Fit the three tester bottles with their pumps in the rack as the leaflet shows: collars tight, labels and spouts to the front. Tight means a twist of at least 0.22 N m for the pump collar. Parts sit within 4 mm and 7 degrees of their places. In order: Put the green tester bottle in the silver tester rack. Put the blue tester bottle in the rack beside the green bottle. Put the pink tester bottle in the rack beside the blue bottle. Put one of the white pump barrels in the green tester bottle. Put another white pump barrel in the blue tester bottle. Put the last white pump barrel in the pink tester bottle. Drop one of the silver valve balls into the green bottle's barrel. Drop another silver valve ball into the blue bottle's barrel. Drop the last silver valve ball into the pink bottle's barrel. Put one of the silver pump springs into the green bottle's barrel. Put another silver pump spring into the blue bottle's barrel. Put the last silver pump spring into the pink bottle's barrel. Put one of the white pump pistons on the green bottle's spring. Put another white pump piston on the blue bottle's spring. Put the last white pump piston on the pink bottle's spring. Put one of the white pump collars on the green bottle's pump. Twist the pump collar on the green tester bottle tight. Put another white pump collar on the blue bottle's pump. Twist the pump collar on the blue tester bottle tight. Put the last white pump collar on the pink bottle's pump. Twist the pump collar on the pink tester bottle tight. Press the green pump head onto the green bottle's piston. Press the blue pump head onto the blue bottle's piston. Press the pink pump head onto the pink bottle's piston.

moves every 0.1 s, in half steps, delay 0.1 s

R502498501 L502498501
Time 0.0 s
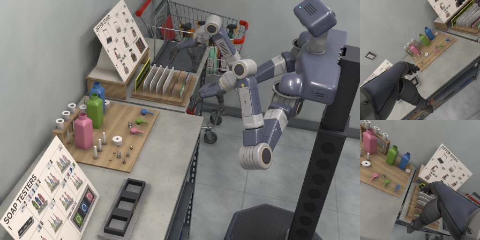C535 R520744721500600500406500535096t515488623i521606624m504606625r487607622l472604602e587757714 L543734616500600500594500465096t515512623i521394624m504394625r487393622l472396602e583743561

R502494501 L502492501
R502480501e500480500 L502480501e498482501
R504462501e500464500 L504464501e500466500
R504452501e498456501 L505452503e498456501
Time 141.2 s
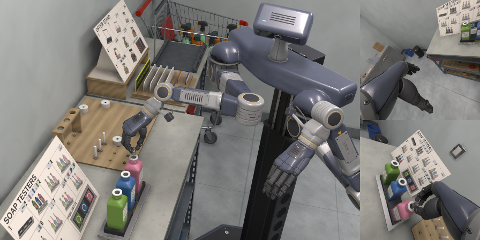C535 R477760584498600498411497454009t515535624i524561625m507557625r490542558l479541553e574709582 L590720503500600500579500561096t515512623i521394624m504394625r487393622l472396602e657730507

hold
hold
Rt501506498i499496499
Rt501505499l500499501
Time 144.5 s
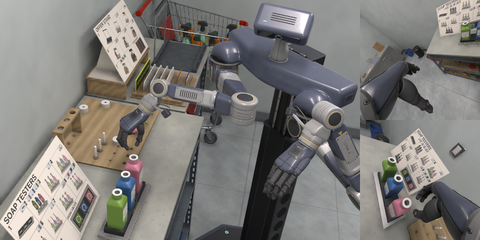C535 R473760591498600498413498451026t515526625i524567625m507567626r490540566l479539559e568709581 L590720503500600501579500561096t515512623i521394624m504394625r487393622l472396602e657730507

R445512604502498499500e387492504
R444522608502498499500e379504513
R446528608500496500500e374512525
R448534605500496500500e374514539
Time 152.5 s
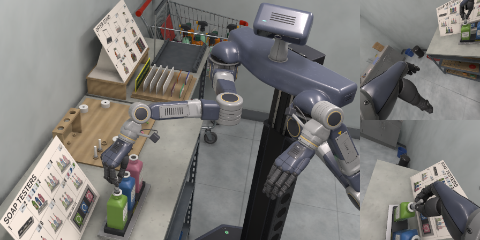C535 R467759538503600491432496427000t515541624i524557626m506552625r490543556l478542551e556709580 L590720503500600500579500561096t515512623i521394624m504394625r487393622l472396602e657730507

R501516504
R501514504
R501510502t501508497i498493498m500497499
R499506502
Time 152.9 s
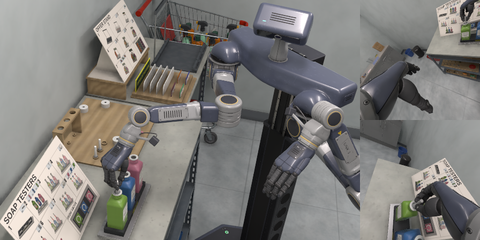C535 R467762538504600491432496427000t515541624i524557626m506552625r490543556l478542551e556711580 L590720503500600500579500561096t515512623i521394624m504394625r487393622l472396602e657730507

R499502504
hold
hold
R501498504500496500500
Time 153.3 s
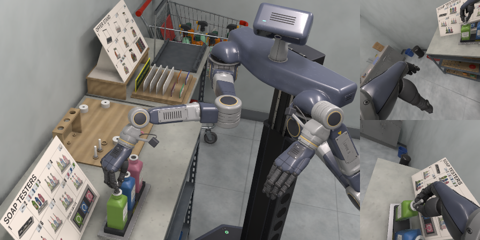C535 R467763538504599491432496427000t515541624i524557626m506551625r490543556l478542551e556712580 L590720503500600500579500561096t515512623i521394624m504394625r487393622l472396602e657730507

Rt501502499i499497499m500502500r500500502l501500501
R501498502500498500500t501493500i500504499m501510501r501497504l501499503
Rt500486500i501510500m501515501r500498508l501497506
Rt500486500i500509499m501515501l501498506
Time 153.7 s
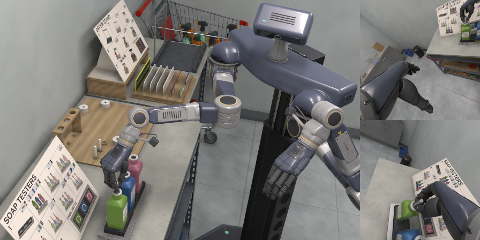C535 R467763538504600491434496425001t515540624i524559626m506553624r490542558l478541552e555712580 L590720503500600500579500561096t515512623i521394624m504394625r487393622l472396602e657730507

Ri499506499m500512500
Rt500497500i499502499m500503500r500500502l500500502
Rr500500502l500500502
R501494504t500499501
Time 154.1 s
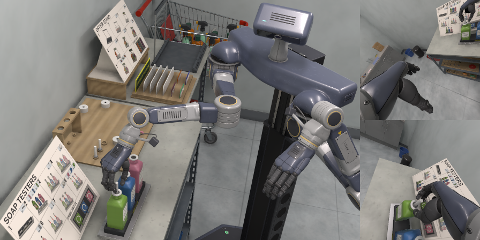C535 R467763537504600491434496425027t515527624i524568625m506569625r490541565l479539558e555712580 L590720503500600500579500561096t515512623i521394624m504394625r487393622l472396602e657730507

R501470504e498484501
R499446504t500499500e494470502
R498444513i500500501e497470503
R493458531500502500500e497476503
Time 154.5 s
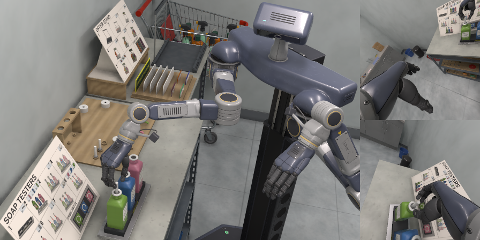C535 R467757538504600491434496425027t515526625i524568625m506568625r490541566l479539560e555708580 L590720503500600500579500561096t515512623i521394624m504394625r487393622l472396602e657730508

R483476561500506500500
R473492591502510499500
R470506609502512499500e480496502
R468516618502514501500e478494502
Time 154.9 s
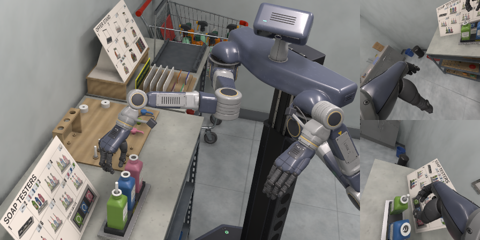C535 R463752550503600492431496428027t515525624i524568626m506568625r490541566l479539560e554704581 L590720503500600500579500561096t515512623i521394624m504394625r487393622l472396602e657730507

R466524618502516501500
R466526618504518501500
R468530616504518501500e457514504
R468532616504518501500e450508508
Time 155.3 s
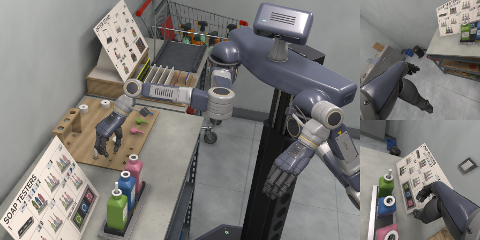C535 R456756576502600493422497437027t515525624i524568626m506568625r490541566l479539560e547705581 L590720503500600500579500561096t515512623i521394624m504394625r487393622l472396602e657730507

R467534614504520501500e445514512
R467536614504520501500e445522512
R469538613504520501500e437524519
R469542613504520499500e432522524
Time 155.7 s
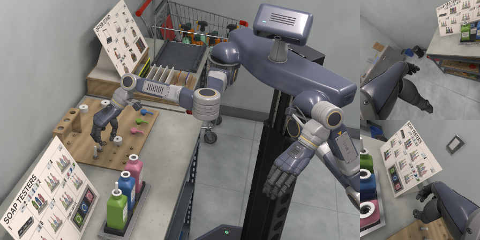C535 R448764601500600496414498449027t515525624i524568626m506568625r490541566l479539560e536708584 L590720503500600501579500561096t515512623i521394624m504394625r487393622l472396602e657730507

R468546612502518499500e433528526
R468546610502516501500e429530534
R470550605502514501500e434532538
R473552593502512501500e441538540
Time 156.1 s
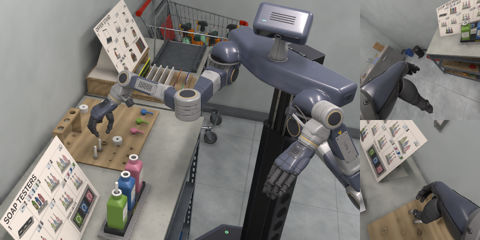C535 R441774625500600498408499462027t515525624i524568626m506568625r490541566l479539560e520714590 L590720503500600500579500561096t515512623i521394624m504394625r487393622l472396602e657730508

R480550573502510501500e456532534
R487548554502508499500
R494540529
R500530513
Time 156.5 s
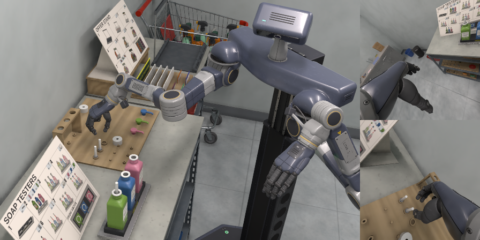C535 R436786642500600499405500469027t515525624i524568626m506568625r490541566l479539560e509721598 L590720503500600500579500561096t515512623i521394624m504394625r487393622l472396602e657730508

R501518504
hold
hold
hold
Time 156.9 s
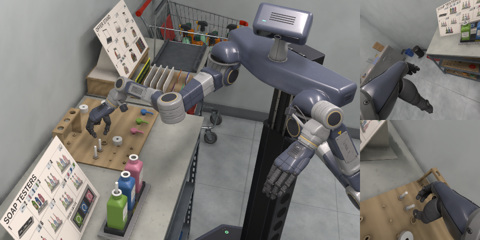C535 R436790643500600500405500469027t515525624i524568626m506568625r490541566l479539560e509724599 L590720503500600500579500561096t515512623i521394624m504394625r487393622l472396602e657730508

hold
R500498500
hold
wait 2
R502518501t500505500i500494500m500495500
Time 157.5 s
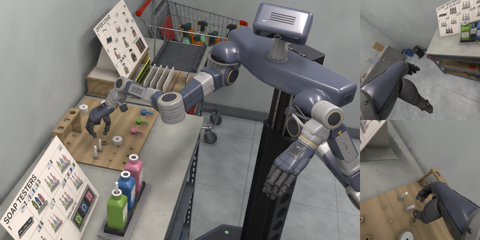C535 R436790643500600500405500469027t515525624i524568626m506568625r490541566l479539560e509724599 L590720503500600500579500561096t515512623i521394624m504394625r487393622l472396602e657730508

R502538501
R501544502i500493499m500495500e502520501
R501540502t500504500i500493499m500495500e499516504
R501534504m500495500e501518504
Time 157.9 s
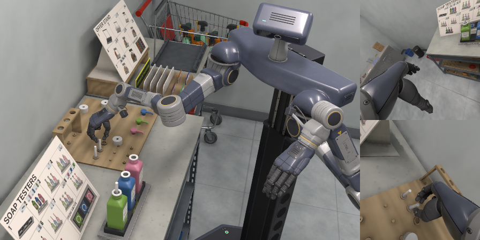C535 R436798643500600500405500469016t515530624i524561625m506562625r490541566l479539560e509727600 L590720503500600500579500561096t515512623i521394624m504394625r487393622l472396602e657730508

R501526502t500504500i500496500m500495500e501518504
R501514502t500504500i500496500m500495500e501508502
Rt500504500i500496500m500495500
Rt500504500i500496500m500495500
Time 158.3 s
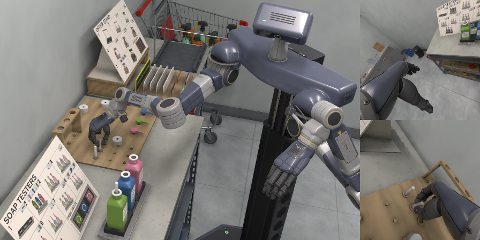C535 R436802643500600500405500469006t515535624i524555625m507556625r490541566l479539560e509730601 L590720503500600500579500561096t515512623i521394624m504394625r487393622l472396602e657730508

R502500501t500501500i500499500m500499500
Rt500505498i499499499m500498498r500500499l500500499
Rt501509497i499498499m499497498r500500497l501500497
Ri499497499
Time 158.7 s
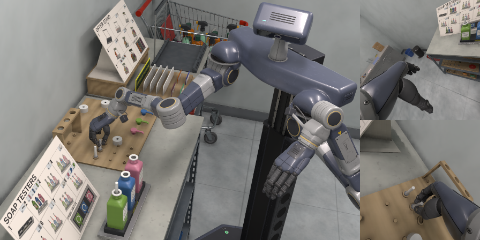C535 R436802643500600500405500469003t515536624i524554625m507554625r490541566l478539559e509730601 L590720503500600500579500561096t515512623i521394624m504394625r487393622l472396602e657730508

Ri499496499m499496499r500500497l501501497
Rm500495498r500500497l501500497
Rt500506498i499496498l500500498
R501494502t500507498r500500497l500500498
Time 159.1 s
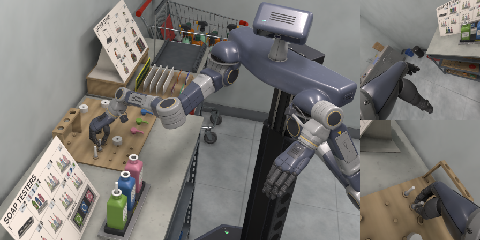C535 R436802643500600500405500469001t516538624i523553625m506554625r490541562l479540555e509730601 L590720503500600500579500561096t515512623i521394624m504394625r487393622l472396602e657730508

R502470499
R505444490501498502500r500501497l500501498
R516430464501494502500e526460469
R527424438498490501500e542448458
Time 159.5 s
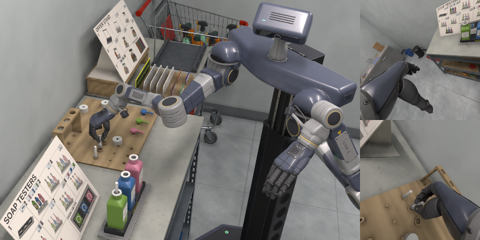C535 R437794641499600500405499468001t516538624i523553625m506554625r490541559l479540553e510728599 L590720503500600500579500561096t515512623i521394624m504394625r487393622l472396602e657730508

R536424418498486501500t499507498r500501498l500501498e559452453
R540428411498484501500e568456455
R543434406498480499500e570460461
R543438404498478501500r500501499e572462468
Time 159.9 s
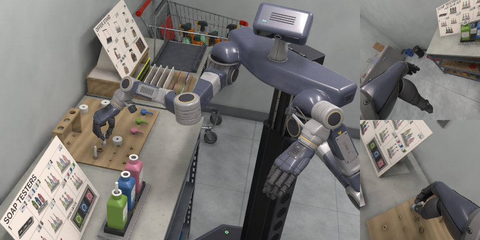C535 R445778622498600499409498458001t515538624i523553625m506554625r490542557l478541551e523717589 L590721503500600500579500561096t515512623i521394624m504394625r487393622l472396602e657730508

R542442402498478501500e575466472
R542444402498478501500e573468478
R543446400498478501500e567468486
R545450399496478499500e566476489
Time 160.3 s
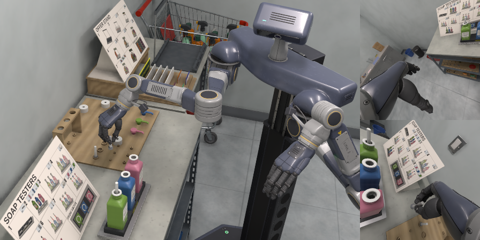C535 R454765599498600498418497443001t515538624i523553625m506554625r490543556l478541551e539709583 L590721503500600500579500561096t515512623i521394624m504394625r487393622l472396602e657730508

R545450397496478499500e565476493
R545456397498480501500e560482497
R542464402498484501500e552490499
R539474411498488501500e546492501
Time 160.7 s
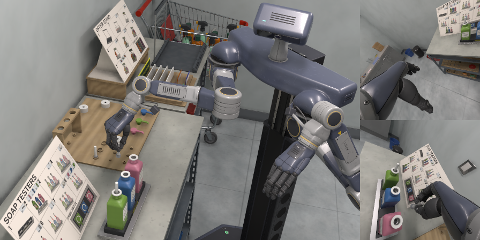C535 R464755576498600496428496431001t515538624i523553625m506554625r490543556l478541551e554704581 L590720503500600500579500561096t515512623i521394624m504394625r487393622l472396602e657730507

R531490428498490501500e532500501
R523502445498494501500e521508500
R514518471
R506526492498498501500
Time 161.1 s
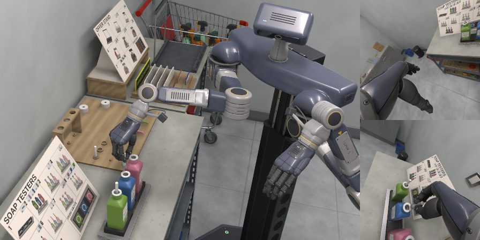C535 R471753560498600495432495427001t515538624i523553625m506554625r490543556l478541551e563704581 L590720503500600500579500561096t515512623i521394624m504394625r487393622l472396602e657730507

R501518502
hold
hold
hold
hold
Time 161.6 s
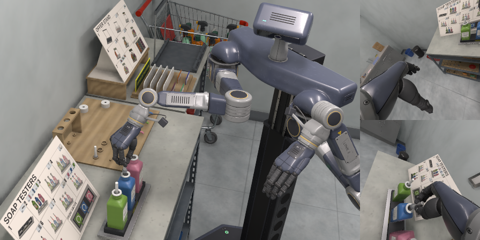C535 R471757560498600494433495426001t515538624i523553625m506554625r490543556l478541551e563706581 L590720503500600500579500561096t515512623i521394624m504394625r487393622l472396602e657730507

hold
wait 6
R504508501508500500500t498507498i500497500
R506516498515500500500
R504518499510500499500
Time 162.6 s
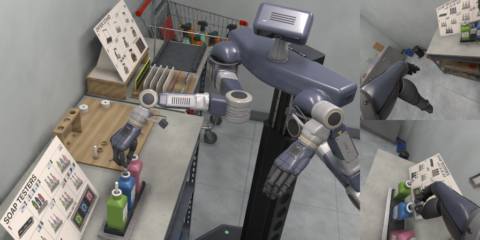C535 R471758560498600499433498426001t515538624i524553625m506554625r490543556l478541551e564707581 L590720503500600500579500561096t515512623i521394624m504394625r487393622l472396602e657730507

R502520501t499505498i499498499m500496498
R501520504t499504498i499499499m500497498r500500501l500500501
R501516504
R501510504r500500502l501500502
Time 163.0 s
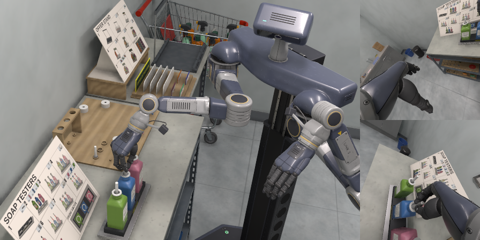C535 R472762559499600502433500426001t515537624i524553625m506554625r490543556l478541551e564710581 L590720503500600500579500561096t515512623i521394624m504394625r487393622l472396602e657730507

Rt499504499
hold
hold
R501498502500498500500t499503499m500498499e498490501
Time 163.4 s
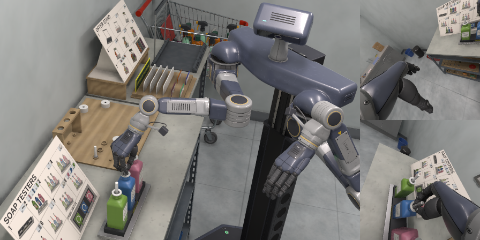C535 R472763559499600502433500426001t514537624i524553625m506554625r490543558l479541553e564711581 L590720503500600500579500561096t515512623i521394624m504394625r487393622l472396602e657730507

R501498502500496500500t500501500i500499500m500499500e494494500
Rt500499500i500501500m500501500e494498500
R499500504t500498500i500503500m500502500
Rt500496500i500504500m500504500
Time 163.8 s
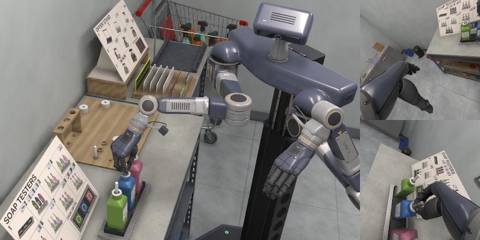C535 R472763559499600502434500425003t514536624i524554625m506555625r490543558l479541553e564709581 L590721503500600500579500561096t515512623i521394624m504394625r487393622l472396602e657730508

Rt500495500i500506500m500506500
Rt500492500i500511500m500511500r500500502l500499502
Rl499500503
Rt501496500r500497504l500498505
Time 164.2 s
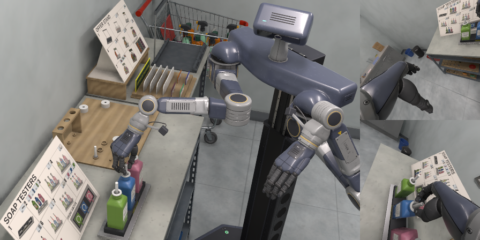C535 R472763559499600502434500425019t514529624i524563625m506564625r490543559l479541554e564709581 L590720503500600500579500561096t515512623i521394624m504394625r487393622l472396602e657730507

Rr500498504
R501484504r500500503l500500502
R501458504r500500502l500500502
R498448507r500500502
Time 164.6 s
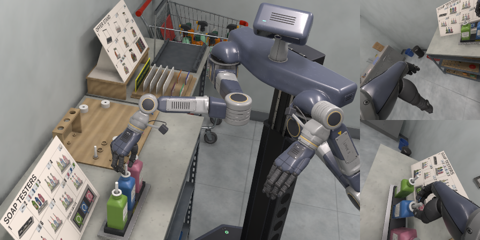C535 R472761559499600502434500425025t515527624i524567625m506567625r490541564l478540558e564709581 L590720503500600500579500561096t515512623i521394624m504394625r487393622l472396602e657730507

R494456514
R482474539500504500500r500500502e482480501
R464492569500508500500l501500500e463484501
R452506593499510498500e444496500
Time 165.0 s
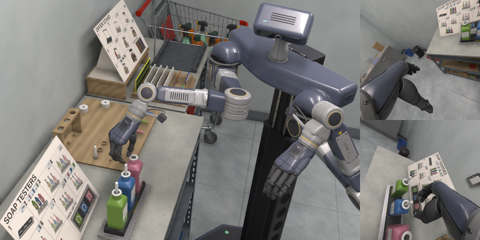C535 R469753565498600502433500426025t515527624i524567625m506567625r490541566l478539560e562704581 L590720503500600500579500561096t515512623i521394624m504394625r487393622l472396602e657730507

R444516608498514499500e436498502
R441524611498516501500e427502507
R441526611500518500500e420508511
R445532610500520500500e417516516
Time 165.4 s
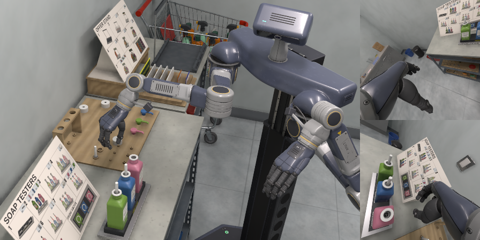C535 R456757588499600501425500434025t515527624i524567625m506567625r490541566l479539560e548703582 L590720503500600500579500561096t515512623i521394624m504394625r487393622l472396602e657730507

R447538610500520500500e418520520
R447544610500520500500e414524527
R446550606500520500500e416526533
R450558598500518500500
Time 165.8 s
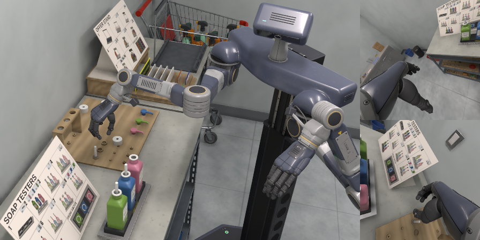C535 R444766612500600501416500446025t515527624i524567625m506567625r490541566l479539560e529707586 L590720503500600500579500561096t515512623i521394624m504394625r487393622l472396602e657730508

R455566588498516501500
R465570571498512501500
R477568549500508500500e466536525
R489558526501506502500e482530516
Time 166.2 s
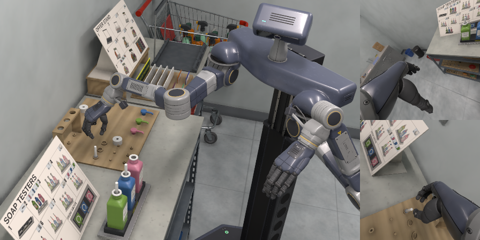C535 R434781629501600500410501456025t515527624i524567625m506567625r490541566l479539560e514716594 L590720503500600500579500561096t515512623i521394624m504394625r487393622l472396602e657730507

R497544511e495524506
R501528504e499516502
hold
hold
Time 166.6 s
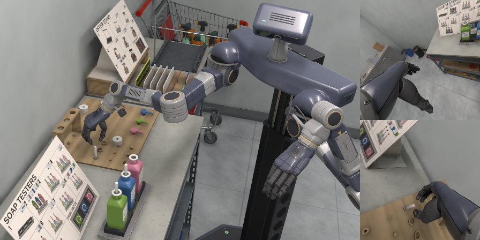C535 R433790631500600500410500457025t515527624i524567625m506567625r490541566l479539560e511721597 L590720503500600500579500561096t515512623i521394624m504394625r487393622l472396602e657730508

hold
hold
R502500501
R502500499
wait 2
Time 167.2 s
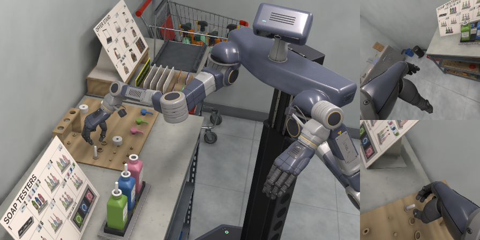C535 R433790631500600500410500457025t515527624i524567625m506567625r490541566l479539560e511721597 L590720503500600500579500561096t515512623i521394624m504394625r487393622l472396602e657730507

hold
R501518502t500504500i500496500m500495500
R501538502
R501542502i500496500m500495500
R501538502t500503500i500495500m500495500
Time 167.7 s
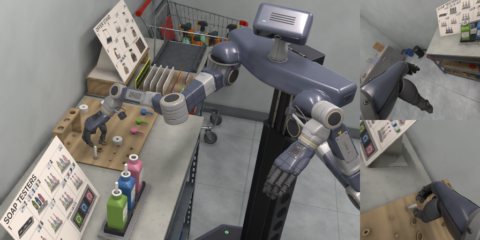C535 R433794631500600500410500457019t515529624i524564625m506563625r490541566l479539560e511724597 L590720503500600500579500561096t515512623i521394624m504394625r487393622l472396602e657730507

R502534501t500503500m500495500e497514505
R501528502t500503500i500495500m500495500
R501514504t500503500i500495500m500495500
Rt500503500i500495500m500495500
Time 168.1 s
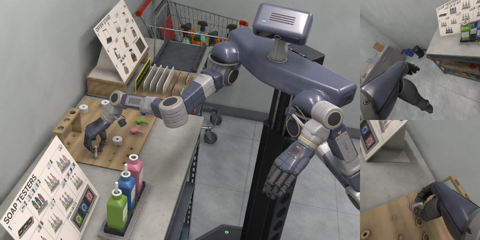C535 R433802631500600500410500457010t515533624i524559625m506558625r490541566l479539560e511728598 L590720503500600500579500561096t515512623i521394624m504394625r487393622l472396602e657730507

Rt500503500i500495500m500495500
Rt500504500i500495500m500496500
Rt500502499i499499499m500499499r500500499
R501500502t500507498i499498498m500498498r500500497l500500498
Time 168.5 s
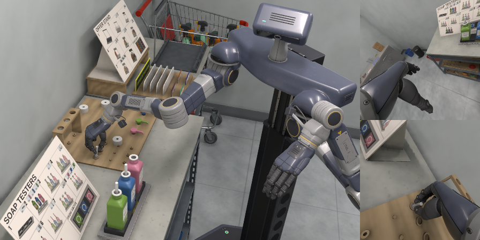C535 R434802631500600500410500457003t515535624i524553626m506553626r490541566l479539560e511728598 L590720503500600500579500561096t515512623i521394624m504394625r487393622l472396602e657730507

Rt501508497i499498498m499497498
Ri499496499r500500497l501500497
Rt500507498m500496498r500500497
Rl501500498
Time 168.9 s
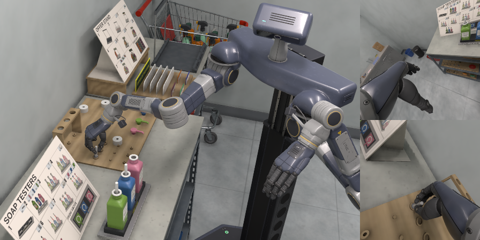C535 R433802631500600500410500457001t516537623i524554625m506553625r490541563l479539557e511728598 L590720503500600500579500561096t515512623i521394624m504394625r487393622l472396602e657730507

R501494502t499503500m500497499r500500497l500500498
R502466501i499497499l500500498
R507436496t500504499r499501498
R520416482499496498500t500506498i499496499m500496499r499501498l500501499e518448478
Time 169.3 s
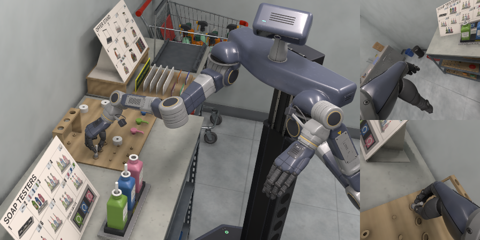C535 R433799631500600500410500457002t515536624i524553625m506552625r491540560l479540555e511727597 L590720503500600500579500561096t515512623i521394624m504394625r487393622l472396602e657730507

R533406465498492499500t500507498l500501499e533438469
R546408451498492501500t500507498m500496498r500501499l500501499e551446462
R556418442498492501500t500508497i499495498r500501499l500501499e564452462
R560428436498490501500r500501498l500501498e575454463
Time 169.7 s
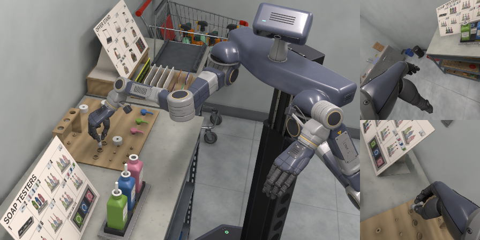C535 R440780623500600499411499454001t515537624i524553626m506552626r490541558l479541553e519715591 L590720503500600500579500561096t515512623i521394624m504394625r487393622l472396602e657730508

R564436433498488501500e580460468
R567442430498488501500t500508498m500496498r500501498e590464471
R566444428496490501500
R568450428496490501500
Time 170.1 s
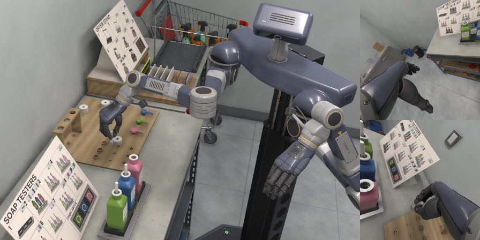C535 R454765608498600498416497447000t515537624i524552625m506552625r490542556l478542551e538706583 L590720503500600500579500561096t515512623i521394624m504394625r487393622l472396602e657730507

R566456428498490499500e593478491
R560466434498492499500e584492496
R553476445498494501500e572522497
R543486456e556528500
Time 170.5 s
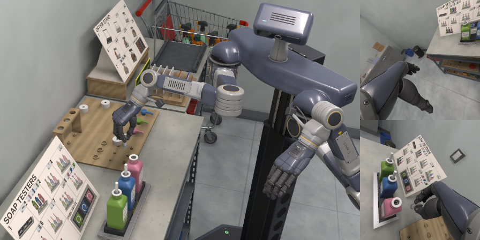C535 R469755591498600496419496441000t515537624i524552625m507552625r490543556l478542551e558702581 L590720503500600500579500561096t515512623i521394624m504394625r487393622l472396602e657730507

R532496468499498498500e542514502
R518510482e523510501
R507518494e506512500
R502512501e500506500
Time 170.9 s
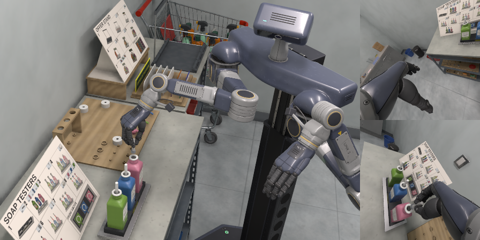C535 R476754583498600495420496440000t515537624i524552625m507552625r490543556l478542551e568706581 L590721503500600500579500561096t515512623i521394624m504394625r487393622l472396602e657730507

R501504504
hold
hold
hold
hold
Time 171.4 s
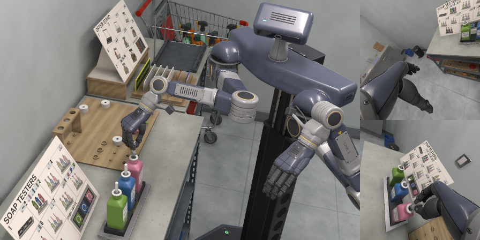C535 R476756583498600495420496440000t515537624i524552625m507552625r490543556l478542551e569707581 L590720503500600500579500561096t515512623i521394624m504394625r487393622l472396602e657730508

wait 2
R499506502504498499500
R498512501508498498500
R499516502506500498500
R499516502
